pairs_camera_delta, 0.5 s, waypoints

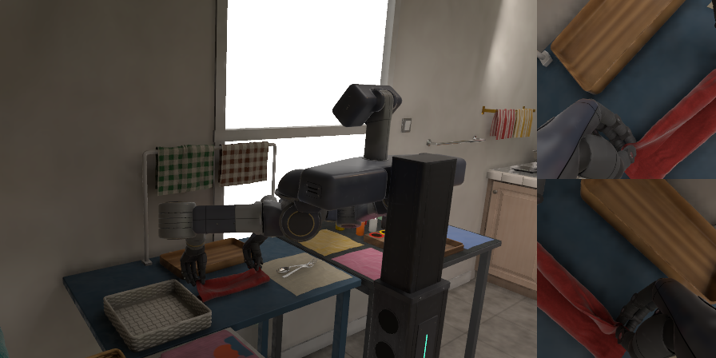R -47 324 1568, 19 98 -10, -70 21 68, 0, tips 17 43 122, 22 58 125, 5 57 125, -12 52 121, -28 54 109. L -222 343 1441, 20 98 -9, 42 -17 -89, 0, tips 16 -46 121, 21 -59 125, 4 -57 124, -13 -54 122, -28 -56 109. Base. Camera 706, 4 -98 -22

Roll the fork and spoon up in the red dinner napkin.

R: position x=-9 y=+7 z=+14 rotation rx=-2.3 ry=+0.5 rz=-2.1 thumb thumb_x=+1 thumb_y=+14 thumb_z=-6 index index_x=-1 index_y=-10 index_z=-4 middle middle_x=-1 middle_y=-4 middle_z=-2 ring ring_x=+0 ring_y=+0 ring_z=+0 little little_x=+0 little_y=+0 little_z=+0 | L: position x=-10 y=+10 z=+15 rotation rx=-2.6 ry=+0.4 rz=-2.1 thumb thumb_x=+1 thumb_y=-11 thumb_z=-5 index index_x=+0 index_y=+11 index_z=-4 middle middle_x=+0 middle_y=+2 middle_z=-1 ring ring_x=+0 ring_y=+0 ring_z=+0 little little_x=+0 little_y=+0 little_z=+0 | base forward=+1 left=+0 turn_left=+0.0
